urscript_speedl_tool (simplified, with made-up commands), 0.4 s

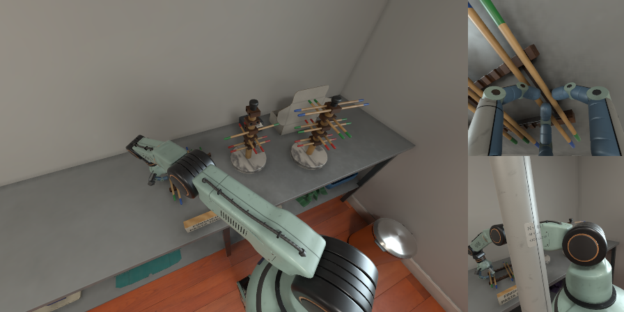R -322 746 480, 18 98 8, -79 10 60, 21, tips 0 -18 132, 16 10 132, -16 9 132. Base. Head -22 50. Camera 766, 0 77 64, 100 0 0

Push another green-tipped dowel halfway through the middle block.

speedl(in_tool([-0.001, 0.000, 0.012, 0.00, 0.00, 0.00]), a=5)
rq_move(218)
set_thumb([0.000, 0.000, 0.000])
set_index([0.000, 0.000, 0.000])
set_middle([0.000, 0.000, 0.000])
set_base([0.000, 0.000, 0.000])
set_head([0.00, 0.00])
